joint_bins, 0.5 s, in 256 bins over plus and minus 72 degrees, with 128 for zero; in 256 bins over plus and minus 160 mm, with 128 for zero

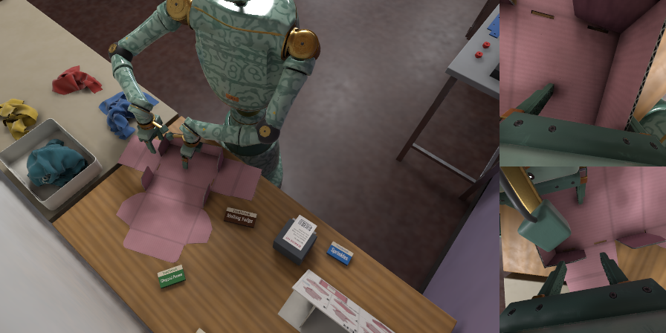R joints 54 46 -66 107 94 -101 -13, 435 -202 94, 6 11 -99, 99 14 7, 63. L joints 58 2 -88 79 79 -88 22, 387 -84 16, 3 -17 -99, -99 -14 -1, 104. Torso joints 378. Base. Camera 1014 504 1334, -45 -22 -86, -44 90 0

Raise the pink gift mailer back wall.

138 124 127 119 144 118 128 147 128 128 129 127 128 129 126 218 128 128 128 128
